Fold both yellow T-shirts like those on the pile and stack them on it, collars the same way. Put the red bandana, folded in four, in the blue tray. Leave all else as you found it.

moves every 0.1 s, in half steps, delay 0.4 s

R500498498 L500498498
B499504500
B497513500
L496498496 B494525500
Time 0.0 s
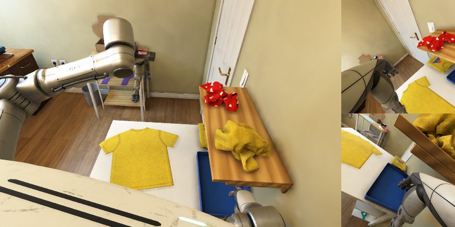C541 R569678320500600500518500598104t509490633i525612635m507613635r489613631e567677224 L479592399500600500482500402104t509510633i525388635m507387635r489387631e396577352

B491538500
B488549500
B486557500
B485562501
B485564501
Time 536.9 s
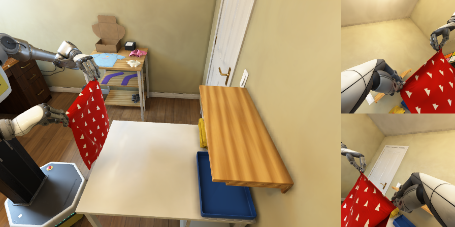C541 R407619375544573552565434538000t518547633i526554636m506552636r489547629e312616274 L411619452553574459442567546000t519445633i528437638m507447637r489448631e335644551

R496538498t505536479e502538498 L496538502t504467480e502538502
R498534500t505536479e504534498 L496536502t504467480e504538502
R498526500t505536479e504526498 L496528502t504467480e506530504
R498514500t505536479e504514498 L496516502t504467480e504516504
Rt505536479e502506500 Lt504467480
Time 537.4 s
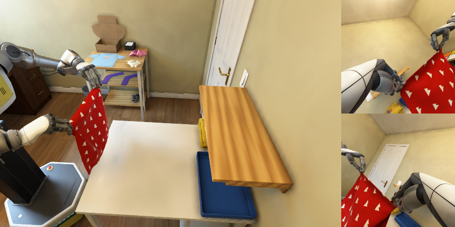C541 R407630375544573553565434538000t518547633i526554636m506552636r489547629e312627274 L411630452553574459442567546000t519445633i528437638m507447637r489448631e335656551

Rt505536479 Lt504467480
R496500498t505536479 Lt504467480
Rt505536479 Lt504467480
Rt505536479 Lt504467480
Rt505536479 Lt504467480
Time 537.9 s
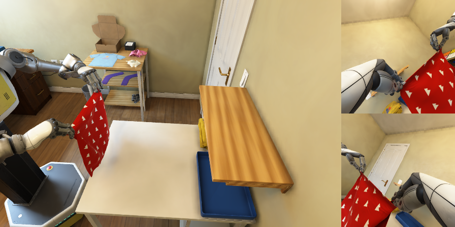C541 R407635376544573553565434538000t518547633i526554636m506552636r489547629e313634274 L411635452553574459442567546000t519445633i528437638m507447637r489448631e336662551

Rt505536479 Lt504467480
Rt505536479 Lt504467480
Rt505536479 Lt504467480
Rt505536479 Lt504467480
Rt505536479 Lt504467480
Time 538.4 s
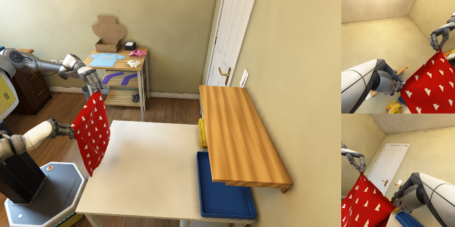C541 R407635376544573553565434538000t518547633i526554636m506552636r489547629e313634274 L411635452553574459442567546000t519445633i528437638m507447637r489448631e336662551

Rt505536479 Lt504467480
Rt505536479 Lt504467480
Rt505536479 Lt504467480
Rt505536479 Lt504467480
Rt505536479 Lt504467480
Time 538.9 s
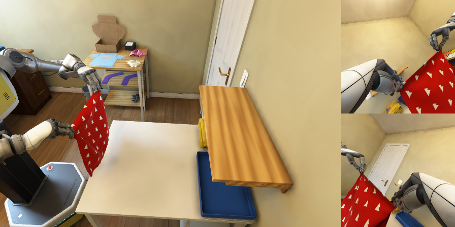C541 R407635376544573553564434538000t518547633i526554636m506552636r489547629e313634274 L411635452553574459442567546000t519445633i528437638m507447637r489448631e336662551

Rt505536479 Lt504467480
Rt505536479 Lt504467480
Rt505536479 Lt504467480
Rt505536479 Lt504467480
Rt505536479 Lt504467480
Rt505536479 Lt504467480
Rt505536479 Lt504467480
Rt505536479 Lt504467480
Rt505536479 Lt504467480
Rt505536479 Lt504467480
Rt505536479 Lt504467480
Rt505536479 Lt504467480
Rt505536479 Lt504467480
Rt505536479 Lt504467480
Rt505536479 Lt504467480
Rt505536479 Lt504467480
Rt505536479 Lt504467480
Rt505536479 Lt504467480
Rt505536479 Lt504467480
Rt505536479 Lt504467480
Rt505536479 Lt504467480
Rt505536479 Lt504467480
Rt505536479 Lt504467480
Rt505536479 Lt504467480
Rt505536479 Lt504467480
Rt505536479 Lt504467480
Rt505536479 Lt504467480
Rt505536479 Lt504467480
Rt505536479 Lt504467480
Rt505536479 Lt504467480
Rt505536479 Lt504467480
Rt505536479 Lt504467480
R498500498t505536479 L496500500t504467480
R502508500t505536479 L500508500t504467480
R506516500498502502500t505536479 L504518498502500502500t504467480
R508522500t505536479 L506524498t504467480
R510524500498502502500t505536479 L508526498502498502500t504467480
R512526501498504504500t505536479 L510526498502498502500t504467480
R516528501t505536479 L512528497t504467480
